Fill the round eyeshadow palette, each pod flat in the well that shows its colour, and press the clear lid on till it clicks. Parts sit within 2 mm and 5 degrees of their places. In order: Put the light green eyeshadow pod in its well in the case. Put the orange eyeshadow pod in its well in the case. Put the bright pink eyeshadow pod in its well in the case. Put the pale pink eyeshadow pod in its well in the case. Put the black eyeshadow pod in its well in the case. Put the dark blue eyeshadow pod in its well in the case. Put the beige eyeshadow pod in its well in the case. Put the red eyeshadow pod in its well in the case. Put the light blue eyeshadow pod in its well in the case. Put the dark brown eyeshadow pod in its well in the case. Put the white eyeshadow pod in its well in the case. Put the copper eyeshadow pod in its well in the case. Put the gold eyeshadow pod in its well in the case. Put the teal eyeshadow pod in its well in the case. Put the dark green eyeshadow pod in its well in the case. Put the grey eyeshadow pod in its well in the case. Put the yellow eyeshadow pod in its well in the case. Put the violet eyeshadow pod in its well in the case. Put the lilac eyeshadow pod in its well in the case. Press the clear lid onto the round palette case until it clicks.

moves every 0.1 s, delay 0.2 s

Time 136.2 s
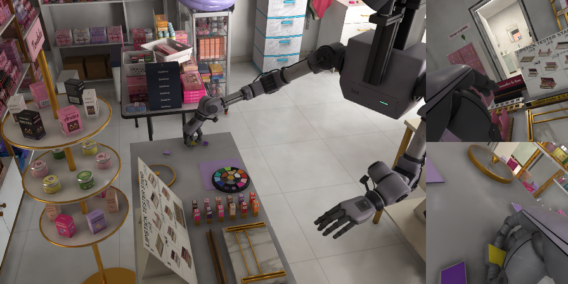C535 R472775630500600500420500440012t516526608i522564609m505544574r489540565l473538559e567701657 L590719448445584496573549548096t515512623i526395624m505394625r484394622l460398603e678731516

R501477498500506500500t500506498i500495498m500500497r500500497
R504476494499515499500m500500497r500500497l500500498
R507482488498525499500m500500497l500500498
R510488483498532499500t501505499i500494498m500500497r500500497l500500498
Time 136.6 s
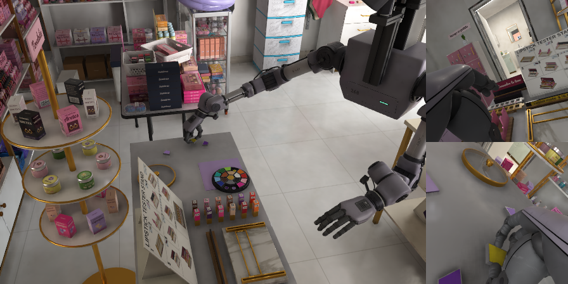C535 R473767629500600500414500449010t515528607i522563609m505544569r489540561l473538556e569698662 L590719449445584496573549548096t515512623i526395624m505394625r484394622l460398603e678731515

R511493480498537499500m500500497l500500498
R511497479498542499500
R510500479498543499500m500500497r500501498l500501498
R511500479498543499500
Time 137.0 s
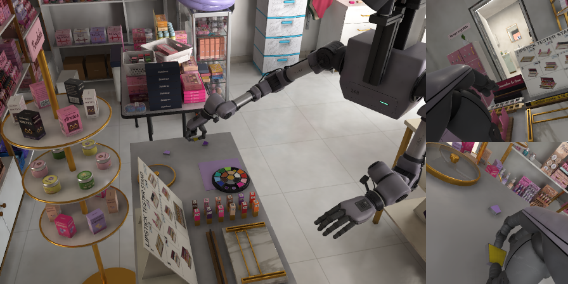C535 R477763622501600496400501500010t515528608i522563609m505544566r489540559l473538554e575705660 L590719449445584496573549548096t515512623i526395624m505394625r484394622l460398603e678731516

R511500478498543498500
R511501478498543497500m500501498r500501499l500501499
R511501477498543496500
R511501478498539495500
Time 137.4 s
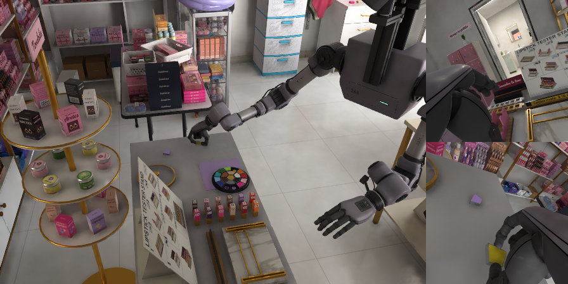C535 R482763613499600492419504559010t515528608i522563609m505544563r488541557l473539552e576718639 L590719448446584496573549548096t515512623i526395624m505394625r484394622l460398603e678731516

R509501482499532496500r500501499l500501499
R507500488500523497500
R504500493500511498500
hold
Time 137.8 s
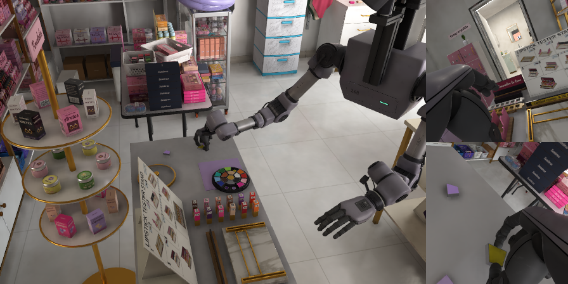C535 R486763606499599490456509590011t515528608i522563609m505545562r488543556l472540551e573720621 L590719448446584496573550548096t515512623i526395624m505394625r484394622l460398603e678731516

R500501500500500499500
hold
hold
B501502499
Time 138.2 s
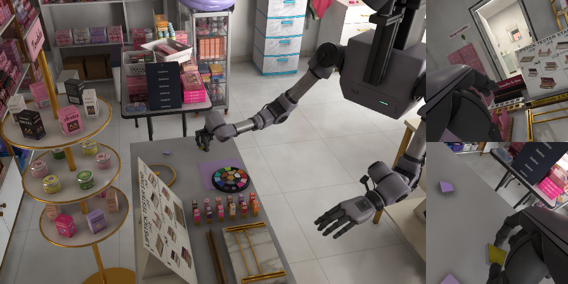C535 R486763605500599490459509591011t515528608i522563609m505545562r488543556l472540551e572720619 L590719448445584496573549548096t515512623i526395624m505394625r484394622l460398603e678731516

B504509494
B507519487
B511530480
B515540474
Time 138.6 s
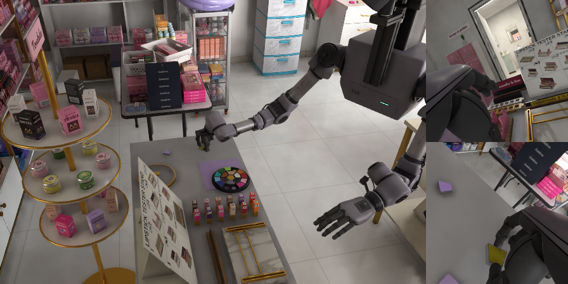C535 R487763605500599490460509591011t515528608i522563609m505545562r488543556l472540551e574719617 L589719447445584497573549546096t515512623i526395624m505394625r484394622l460398603e678731512

B519548468
B522554463
B524559460
B524561459
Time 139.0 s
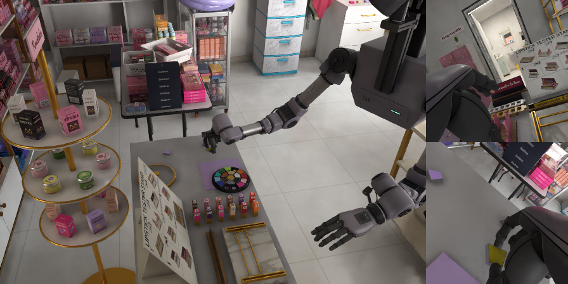C535 R498763601499599490469510595011t515528608i522563609m505545562r488543556l472540551e585719606 L584719434445584502577549539096t515512623i526395624m505394625r484394622l460398603e679731491

B525562458
B524560459
B523557461
B521553464
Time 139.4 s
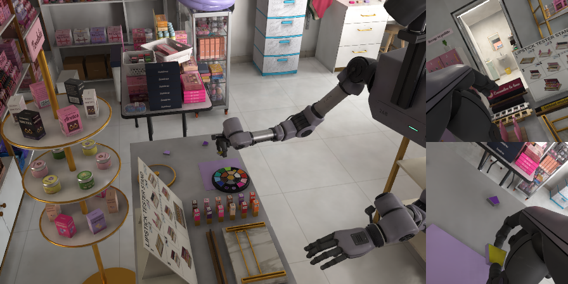C535 R511764594498599490481510598011t515528608i522563609m505545562r488543556l472540551e598720588 L576719418446584509582549529096t515512623i526395624m505394625r484394622l460398603e677731463

B518546469
B514537475
B511528481
B507518488
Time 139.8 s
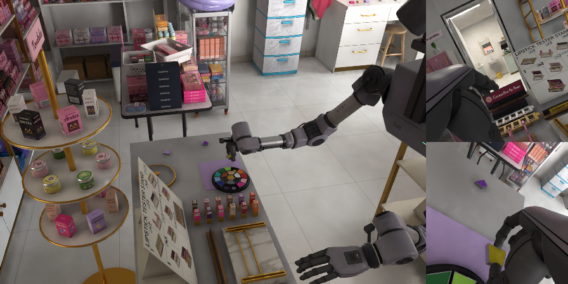C535 R521763587497599490491510599011t515528608i522563609m505545562r488543556l472540551e607720574 L568719405447584514584549521096t515512623i526395624m505394625r484394622l460398603e673731441

B503507495
hold
hold
hold
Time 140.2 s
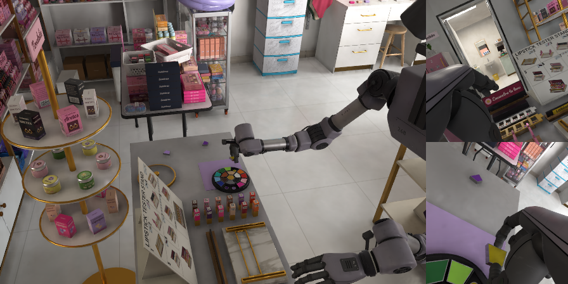C535 R523763587497599490492510599011t515528608i522563609m505545562r488543556l472540551e608720571 L566719404448584515585549520096t515512623i526395624m505394625r484394622l460398603e672731437

hold
hold
hold
R501500493499512499500
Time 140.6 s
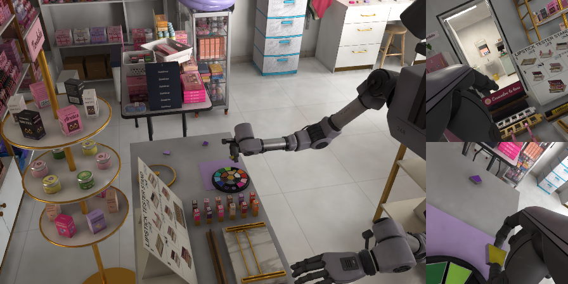C535 R523763587497599490492510599011t515528608i522563609m505545562r488543556l472540551e608720571 L566719404447584515585549520096t515512623i526395624m505394625r484394622l460398603e672731437

R502500484498525498500
R501501478497533497500
R501503478497533496500
R502507483497526497500
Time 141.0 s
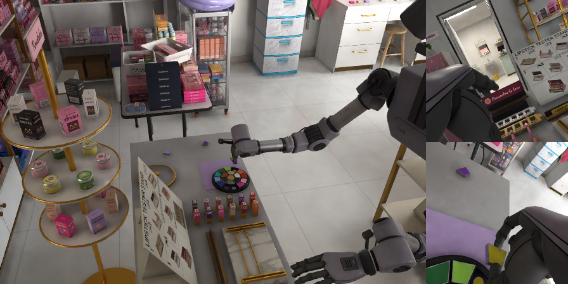C535 R523764580496599488529513595011t515528608i522563609m505545562r488543556l472540551e602717563 L566719404447584515585550520096t515512623i526395624m505394625r484394622l460398603e672731437

R501509490498515498500
R501508496499508498500
R500504498
R500501499500501500500
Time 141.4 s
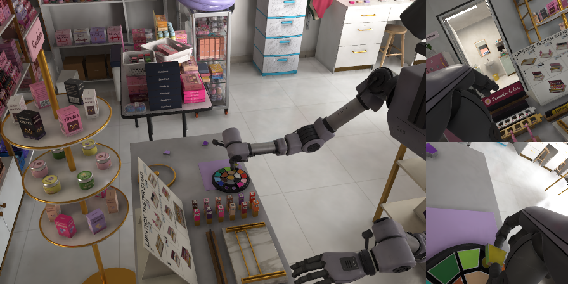C535 R524767576496599487548514587011t515528608i522563609m505545562r488543556l472540551e595713557 L566719404448584515585549520096t515512623i526395624m505394625r484394622l460398603e672731437

hold
hold
hold
hold
hold
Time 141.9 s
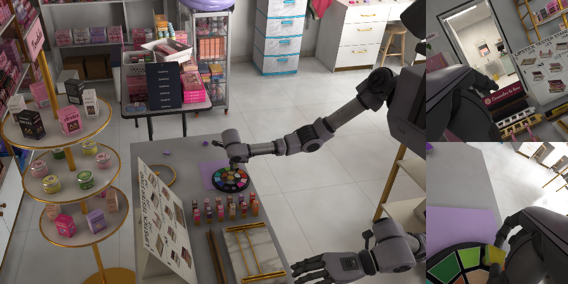C535 R524767576496599487549514586011t515528608i522563609m505545562r488543556l472540551e595713557 L566719404447584515585549520096t515512623i526395624m505394625r484394622l460398603e672731437

R500507500499501500500
R501512500t501504499i500496498
R501509500499501500500t500501500i500498500
R500504500t500499500i500501500
hold
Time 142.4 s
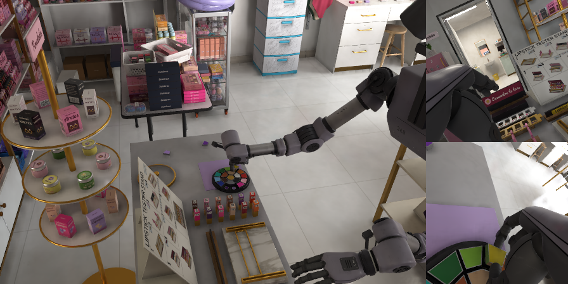C535 R524771576496599486550514585011t515527608i522563609m505545562r488543556l472540551e595713557 L566719404448584515585549520096t515512623i526395624m505394625r484394622l460398603e672731437

Rt500499500
Rt500499500i500501500
Rt500498500i500502500
Rt500498500
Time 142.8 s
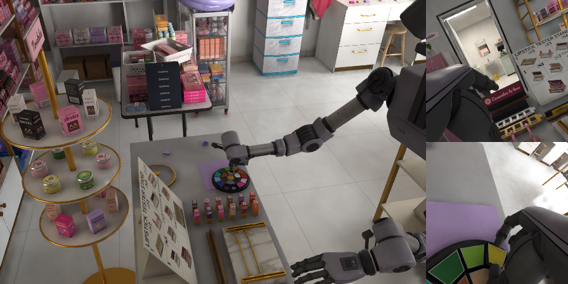C535 R524771576496599486550515585013t515526608i522564609m505545562r488543556l472540551e595713557 L566719404447584515585549520096t515512623i526395624m505394625r484394622l460398603e672731437

Ri500502500m500500502r500499502l500499501
Rt501500500m500499506r500499505l500499504
R500499500t501499500i500503500m500498507r500497506
R500492500m500499507r500498507l500499505
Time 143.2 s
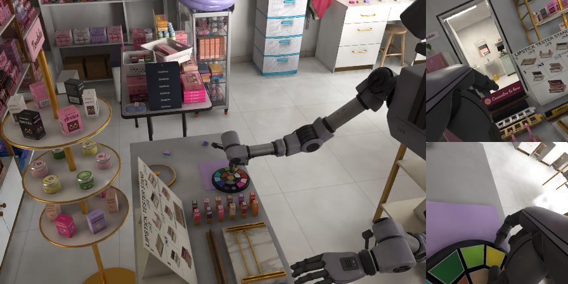C535 R524771576495599486550515585016t515524608i523566610m505545563r488542557l472540551e595713557 L566719404447584515585549520096t515512623i526395624m505394625r484394622l460398603e672731437

R500485500m500500506r500499505l500499504
R500483501i500501500r500500504l500499504
R500485500m500500503
R500491500
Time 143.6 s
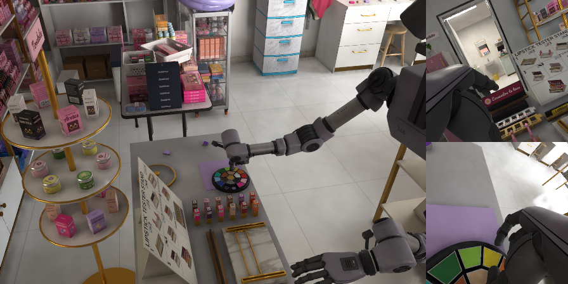C535 R524767576495599486550515585018t515523608i523569610m505543572r489540564l473538557e595713558 L566719404447584515585549520096t515512623i526395624m505394625r484394622l460398603e672731437

Rm500500501
hold
hold
B499498502
B498492506
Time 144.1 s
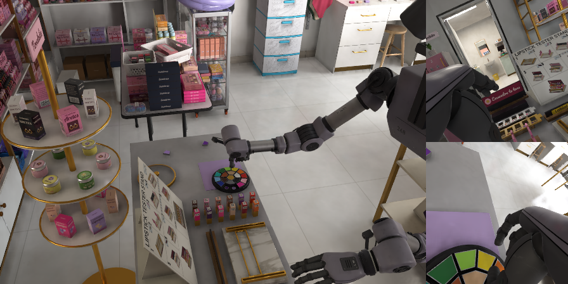C535 R524763576496599486550515585018t515523608i523569610m505543574r489540566l473538559e595713558 L566719404447584515585549520096t515512623i526395624m505394625r484394622l460398603e672731437

B496483511
R500499502 B494474517
B492465524
B490457530
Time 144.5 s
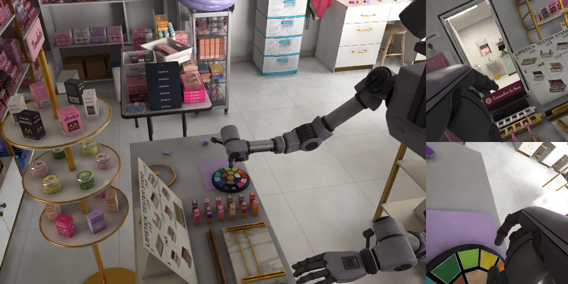C535 R521764577496599486548515587018t515523608i523569610m505543574r489540566l473538559e592713562 L568719407447584514584550522096t515512623i526395624m505394625r484394622l460398603e673731443

B488450534
B487444538
B487440541
B487436544
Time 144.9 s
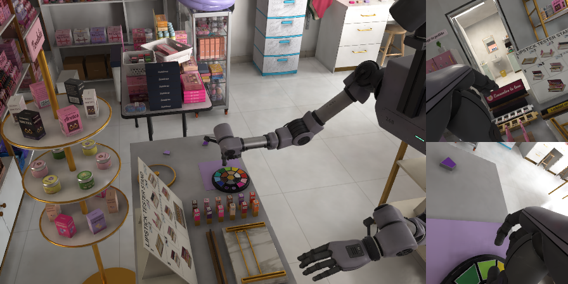C535 R510764583498599485539514591018t515523608i523569610m505543574r489540566l473538559e583713574 L575719417446584508581549531096t515512623i526395624m505394625r484394622l460398603e675731463

B486433546
B485432547
B485432547
B486431548
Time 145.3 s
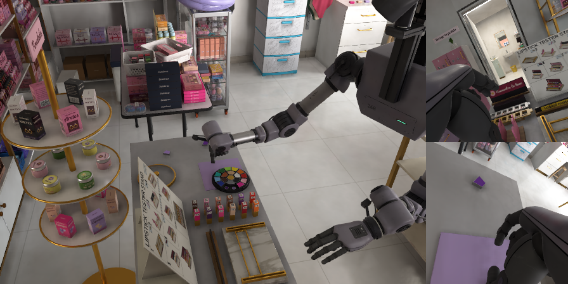C535 R495763587499599485526514595018t515523608i523569610m505543574r489540566l473538559e568713588 L581719432445584501576550541096t515512623i526395624m505394625r484394622l460398603e675731491

B486434545
B487438543
B487442540
B488448536
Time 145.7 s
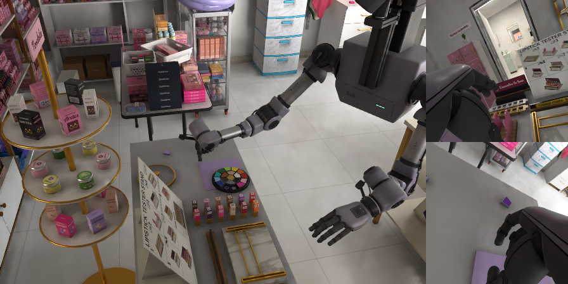C535 R481763589501599485514514598018t515523608i523569610m505543574r489540566l473538559e552713601 L585719446445584494571550550096t515512623i526395624m505394625r484394622l460398603e670731519

B490455531
B492463526
B493470521
B494478515
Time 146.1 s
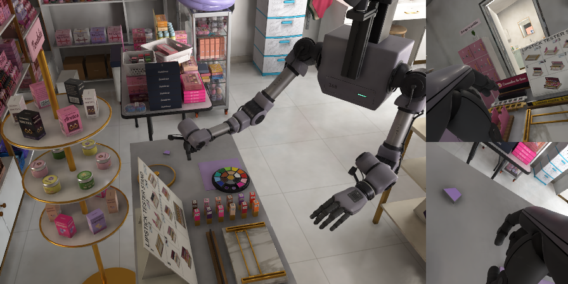C535 R468763590503599485503514599018t515523608i523569610m505543574r489540566l473538559e539713608 L588719459447584488565550558096t515512623i526395624m505394625r484394622l460398603e665731538

B496487509
hold
hold
hold
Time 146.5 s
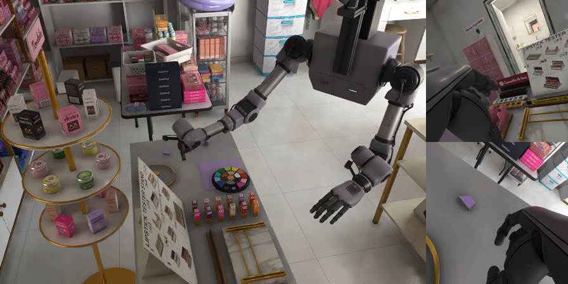C535 R464763590503599486500514599018t515523608i523569610m505543574r489540566l473538559e535713610 L588719463447584487563549560096t515512623i526395624m505394625r484394622l460398603e663731545

hold
hold
hold
hold
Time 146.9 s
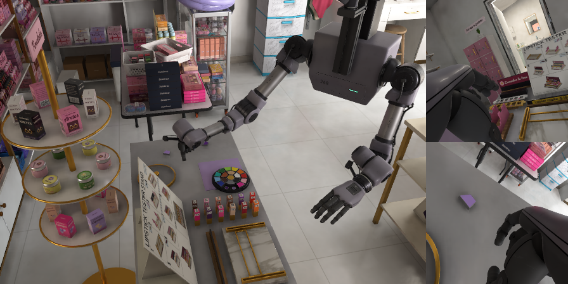C535 R465763590503599485500515599018t515523608i523569610m505543574r489540566l473538559e535713610 L588719463447584487563549560096t515512623i526395624m505394625r484394622l460398603e663731544

R508500512501491502500
R516500527502481503500
R527502543503471504500
R532502551504464505500
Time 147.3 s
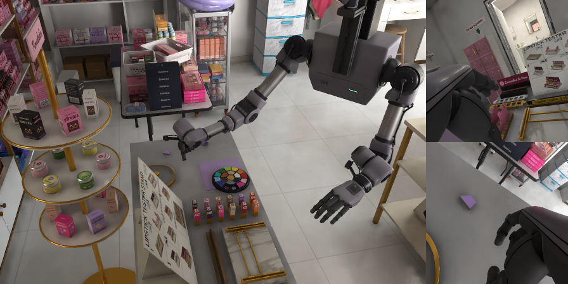C535 R466763592503599486491514599018t515523608i523569610m505543574r489540566l473538559e540718619 L588719462447584486563550560096t515512623i526395624m505394625r484394622l460398603e663731544

R534501554505461505500
R533500553505461504500
R531501549504464502500
R528504544504468501500
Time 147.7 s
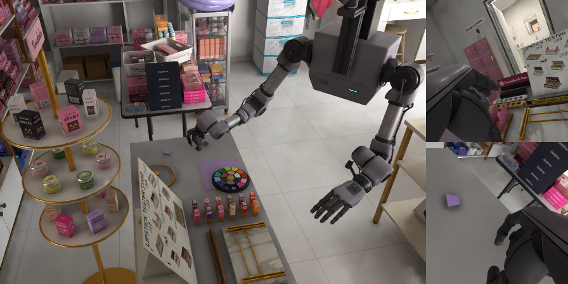C535 R481764618500600495436504576018t515523608i523569610m505543574r489540566l473538559e554722660 L588719462447584487563549560096t515512623i526395624m505394625r484394622l460398603e663731544

R522508533503474501500
R514513520501484500500
R507512509500492499500
R503507503
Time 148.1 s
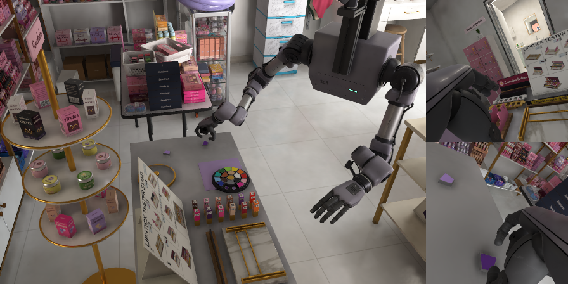C535 R490766632499600500413499549018t515523608i523569610m505543574r489540566l473538559e558704688 L588719463447584487563549560096t515512623i526395624m505394625r484394622l460398603e663731544

R500503502500499500500
hold
hold
R499500499
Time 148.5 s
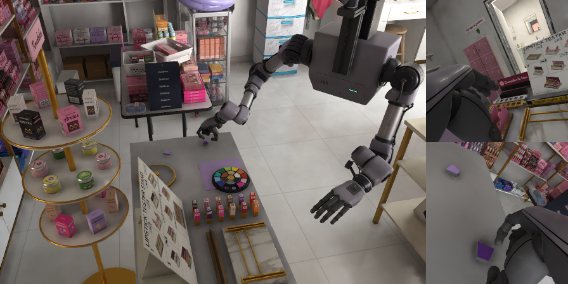C535 R492769633500600500411500545018t515523608i523569610m505543574r489540566l473538559e558703690 L588719463447584487563549560096t515512623i526395624m505394625r484394622l460398603e663731544

R494505496
R490510494
R492513495
R496512498t500502500i500498500
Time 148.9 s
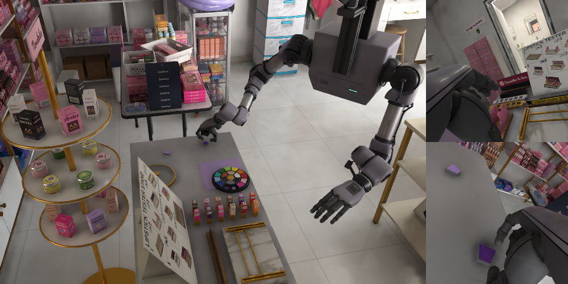C535 R489771632500600500411500545018t515523608i523569610m505543574r489540566l473538559e559707686 L588719463447584486563549560096t515512623i526395624m505394625r484394622l460398603e663731544

R500508500t500505500i500495500
R500503500
R500501500i500495500
Ri500495500
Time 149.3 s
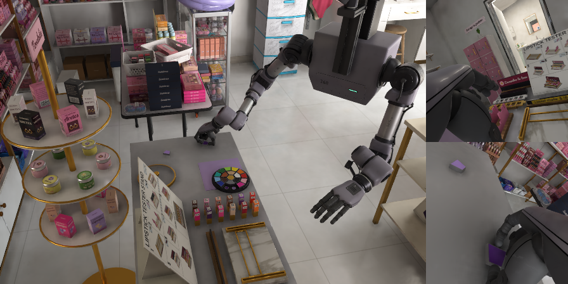C535 R489774631500600500411500545013t515527608i523566610m505543574r489540566l473538559e561710684 L588719463447584486563549560096t515512623i526395624m505394625r484394622l460398603e663731544

Rt500498499i500499499
Rt501501499i500497498m500500498r500500498l500500499
Rt501504498i500496497m500500497r500500497l500500497
Rm500500497
R500494499t500506499i499495499m500500497r500500497
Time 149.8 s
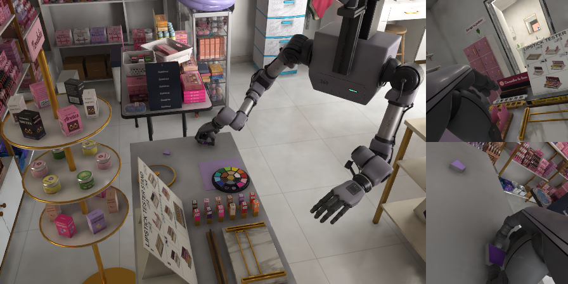C535 R488775631500600500411500545012t516526608i522563609m505543573r489540565l473538558e562710684 L588719463447584486563549560096t515512623i526395624m505394625r484394622l460398603e663731544

R500483498500499500500m500500497r500500497l500500498
R502476489500494500500m500500497l500500498
R506477475501486499500t501506499i500494498m500500497r500500497l500500498
R512485460502479499500t501506498m500500497l500501498
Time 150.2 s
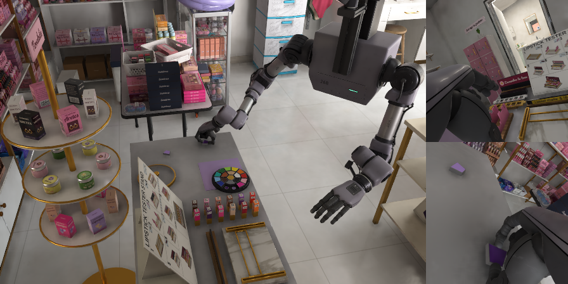C535 R489770631500600500410500543010t515528608i522563610m505543569r489540561l473538555e559707686 L588719463447584486563549560096t515512623i526395624m505394625r484394622l460398603e663731544

R514493450502475499500
R516498444502472498500m500500497r500501498l500501498
R515500444502471498500
R515500442502470498500
